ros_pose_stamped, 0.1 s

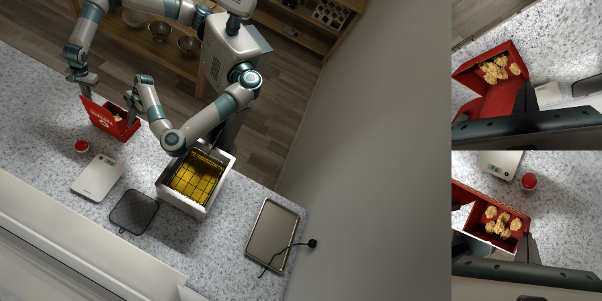R 730 -157 168, 12 14 -98, 77 -64 1, 1. L 600 26 139, 46 14 -87, -28 96 0, 1. Base. Camera 677 741 1214, -38 -30 -87, -85 49 20
right_pose: {position: {x: 0.7303, y: -0.1572, z: 0.1682}, orientation: {x: -0.902, y: -0.423, z: -0.086, w: 0.037}}
right_gripper: {position: 0.0008}
left_pose: {position: {x: 0.6005, y: 0.0258, z: 0.1386}, orientation: {x: -0.137, y: 0.958, z: 0.037, w: 0.247}}
left_gripper: {position: 0.0011}
base: {forward: 0.0000, left: 0.0000, turn_left: 0.000}

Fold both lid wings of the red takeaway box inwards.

right_pose: {position: {x: 0.7121, y: -0.1533, z: 0.1605}, orientation: {x: -0.948, y: -0.280, z: -0.147, w: 0.044}}
right_gripper: {position: 0.0004}
left_pose: {position: {x: 0.6005, y: 0.0045, z: 0.1292}, orientation: {x: -0.271, y: 0.913, z: 0.086, w: 0.293}}
left_gripper: {position: 0.0005}
